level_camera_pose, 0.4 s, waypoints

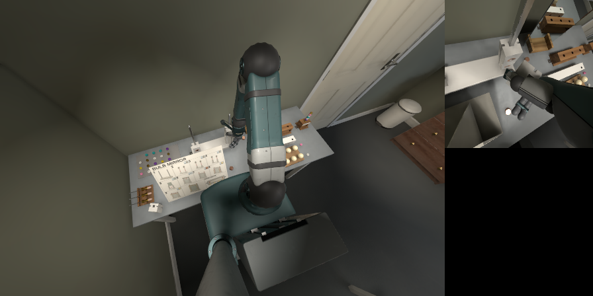R 51 815 439, -41 78 -47, 55 62 56, 0, tips 79 73 75, 20 40 112, 5 40 110. Base. Head -18 62. Camera 1028, 0 88 47, 100 0 0
R513704360459578453555562556000t500500500i500500500m500500500 B500500500 E500500

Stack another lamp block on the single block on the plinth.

R509696360475578443536563569000t475512497i500498499 E502499
